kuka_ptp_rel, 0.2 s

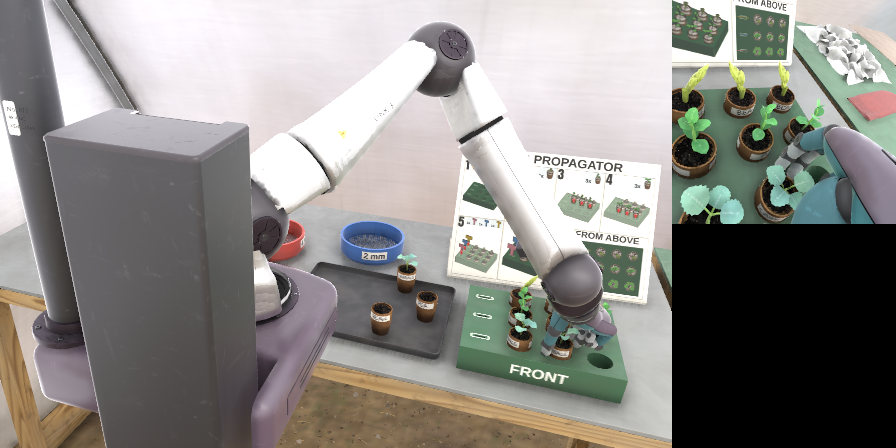R joints 36 63 -39 99 114 50 -98, 372 -437 70, 17 17 -97, 71 -70 0, 52, tips 15 13 124, 24 80 126, 7 80 125, -10 41 59, -22 41 54. Torso joints 755. Base. Camera -483 -274 662, 86 25 -44, 29 -96 3

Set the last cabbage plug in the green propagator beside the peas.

PTP_REL {A1 -0.05, A2 -0.16, A3 -0.06, A4 0.06, A5 -0.15, A6 -0.02, A7 0.12}
GRIP(52.4)
SET_ring({ring_x 0.0, ring_y 0.0, ring_z 2.3})
SET_little({little_x 0.9, little_y -0.5, little_z 2.2})
